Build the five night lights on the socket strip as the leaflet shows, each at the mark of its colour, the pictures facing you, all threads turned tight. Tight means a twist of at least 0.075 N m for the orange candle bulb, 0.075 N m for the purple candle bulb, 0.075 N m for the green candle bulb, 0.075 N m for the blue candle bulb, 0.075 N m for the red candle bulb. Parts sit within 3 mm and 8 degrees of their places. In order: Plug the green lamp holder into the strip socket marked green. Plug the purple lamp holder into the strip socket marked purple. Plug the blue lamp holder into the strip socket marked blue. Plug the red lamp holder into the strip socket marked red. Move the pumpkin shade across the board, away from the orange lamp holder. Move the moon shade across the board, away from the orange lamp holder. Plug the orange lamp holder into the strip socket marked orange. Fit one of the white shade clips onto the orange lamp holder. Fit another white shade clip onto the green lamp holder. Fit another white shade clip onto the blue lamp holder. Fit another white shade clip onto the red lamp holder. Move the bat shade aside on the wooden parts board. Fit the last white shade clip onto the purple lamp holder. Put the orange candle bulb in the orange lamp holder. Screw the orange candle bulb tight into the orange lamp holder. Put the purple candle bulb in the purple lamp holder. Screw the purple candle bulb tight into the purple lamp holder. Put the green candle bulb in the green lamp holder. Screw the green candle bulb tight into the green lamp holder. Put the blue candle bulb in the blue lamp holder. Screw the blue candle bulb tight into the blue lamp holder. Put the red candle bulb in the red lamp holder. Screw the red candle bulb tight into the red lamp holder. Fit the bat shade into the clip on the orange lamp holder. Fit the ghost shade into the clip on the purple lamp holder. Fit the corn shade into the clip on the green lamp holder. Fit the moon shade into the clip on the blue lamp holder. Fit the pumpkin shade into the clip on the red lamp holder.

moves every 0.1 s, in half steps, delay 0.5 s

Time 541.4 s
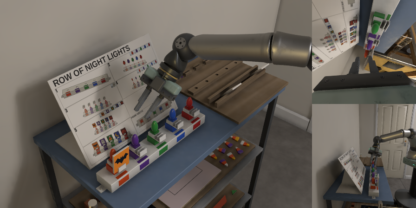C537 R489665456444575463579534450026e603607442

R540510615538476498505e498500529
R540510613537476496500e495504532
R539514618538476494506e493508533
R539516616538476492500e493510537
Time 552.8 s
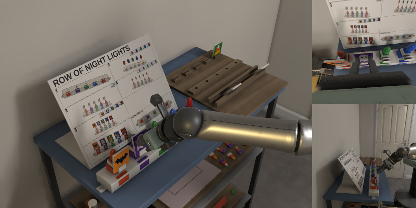C537 R490680445449570550570500572025e609638402

R502500499
R505500496
R506500493
R506500493
R507500495
R505500496
R504500494
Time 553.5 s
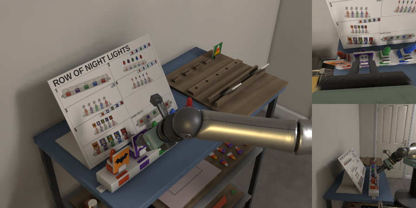C537 R489680445449570549570500572025e609638402

R504500494
R506500493
R509498495
R513494495503498497500
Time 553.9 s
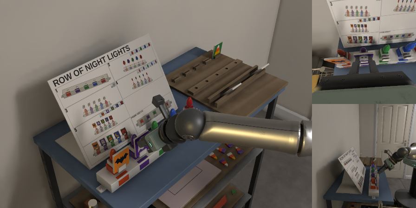C537 R491680444449570550570500572025e610637400

R522486500508490493500
R530480512513482489500
R541474533519474482500e527460481
R546472553525466475504
